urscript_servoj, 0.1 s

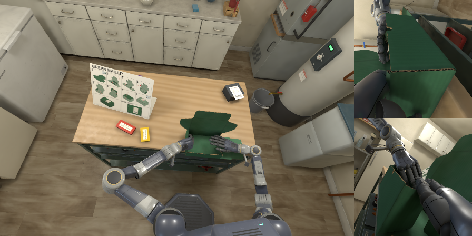R joints 48 40 -55 77 106 -77 -65, 496 -94 892, 0 64 -77, 26 74 62, 28, tips 50 105 74, 27 143 97, 4 154 102, -17 145 97, -39 122 86. L joints 55 94 -109 105 86 -12 -52, 537 116 917, 70 -5 -71, 0 100 -7, 7, tips 15 -37 123, 20 -59 124, 3 -60 126, -12 -61 123, -27 -63 110. Torso joints 520. Base. Camera 159 254 1972, 45 -6 -89, 5 -99 9
servoj([0.8363, 0.7020, -0.9627, 1.3431, 1.8464, -1.3502, -1.1427]) # right
rq_move(180) # right
set_thumb([0.050, 0.105, 0.074]) # right
set_index([0.027, 0.143, 0.097]) # right
set_middle([0.004, 0.154, 0.102]) # right
set_ring([-0.017, 0.145, 0.097]) # right
set_little([-0.039, 0.122, 0.086]) # right
servoj([0.9671, 1.6388, -1.9071, 1.8372, 1.4952, -0.2147, -0.9118]) # left
rq_move(236) # left
set_thumb([0.015, -0.037, 0.123]) # left
set_index([0.020, -0.059, 0.124]) # left
set_middle([0.003, -0.060, 0.126]) # left
set_ring([-0.012, -0.061, 0.123]) # left
set_little([-0.027, -0.063, 0.110]) # left
set_torso([0.520])
set_base([0.000, 0.000, 0.0000])

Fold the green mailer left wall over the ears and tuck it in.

servoj([0.8257, 0.7096, -0.9679, 1.3208, 1.8427, -1.3539, -1.1094]) # right
rq_move(179) # right
set_thumb([0.051, 0.104, 0.075]) # right
set_index([0.027, 0.144, 0.097]) # right
set_little([-0.043, 0.114, 0.094]) # right
servoj([0.9359, 1.6831, -1.9068, 1.8368, 1.4412, -0.2431, -0.8505]) # left
rq_move(222) # left
set_thumb([0.014, -0.034, 0.123]) # left
set_index([0.021, -0.062, 0.124]) # left
set_middle([0.003, -0.063, 0.126]) # left
set_ring([-0.012, -0.066, 0.123]) # left
set_little([-0.027, -0.067, 0.110]) # left
set_torso([0.514])
set_base([0.000, 0.000, -0.0006])
